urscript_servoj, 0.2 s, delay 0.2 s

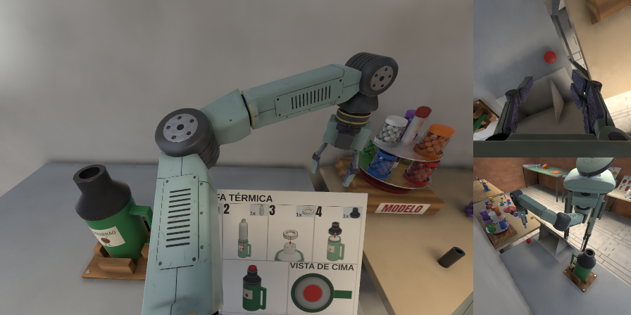R joints 13 112 76 89 68 104 -51, 464 -449 237, 0 1 -100, -84 -54 0, 69. Torso joints 608. Base. Camera 233 -41 573, 71 -38 -59, -47 -88 0
servoj([0.2347, 1.9481, 1.3250, 1.5557, 1.1820, 1.8100, -0.8845])
rq_move(109)
set_torso([0.608])
set_base([0.000, 0.000, 0.0000])

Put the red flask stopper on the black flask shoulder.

servoj([0.2203, 1.9795, 1.4994, 1.6206, 1.1589, 1.6209, -0.8689])
set_torso([0.609])
set_base([0.000, 0.000, -0.0001])
